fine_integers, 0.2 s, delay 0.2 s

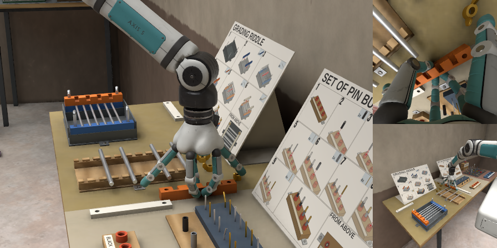R 602 -450 19, 0 0 -100, -12 -99 0, 20, tips 0 -19 146, 107 -35 134, 9 15 146, -9 15 146, -108 -35 134. Base. Camera 145 -1547 578, 34 88 -33, 93 -37 -1
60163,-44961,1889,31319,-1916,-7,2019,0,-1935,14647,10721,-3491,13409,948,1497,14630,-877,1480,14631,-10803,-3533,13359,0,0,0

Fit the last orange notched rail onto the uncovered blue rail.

60107,-44938,3687,31317,-1916,1,507,0,139,13476,9862,-3193,14037,120,7,13677,-71,-227,13634,-10049,-3217,13980,-3,4,1
